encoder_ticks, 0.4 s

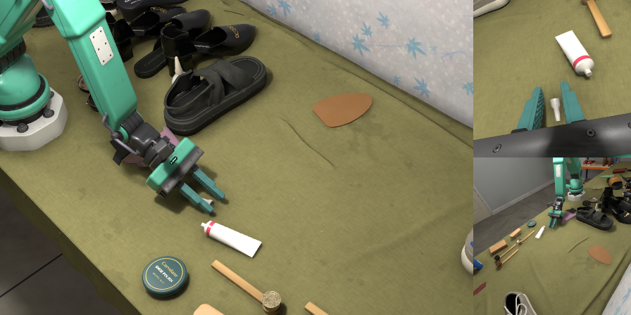R joints -15 38 133 -47 -171, 483 131 19, 81 22 -55, 18 -98 -13, 25. Camera 1246 -366 1065, -56 42 -72, 67 74 -9
1876,2480,3556,1508,102,25

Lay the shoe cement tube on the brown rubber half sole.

1907,2411,3536,1610,102,52
